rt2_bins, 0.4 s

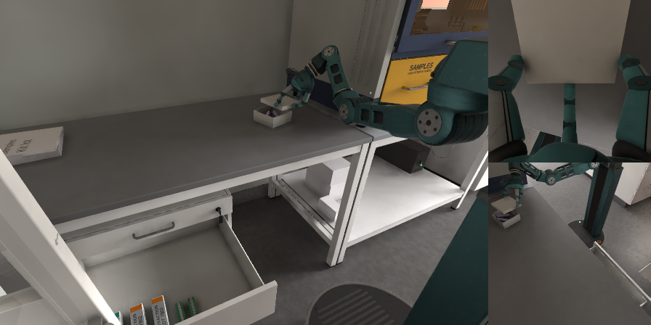R 690 -19 948, 23 13 -96, -23 -96 -19, 99, tips 0 -84 152, 74 43 151, 3 -2 142. Camera -228 656 1338, 77 -36 -52, -43 -90 0

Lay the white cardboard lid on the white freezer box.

0 144 140 115 130 127 128 110 128 128 128 128 128 128 128 128 128
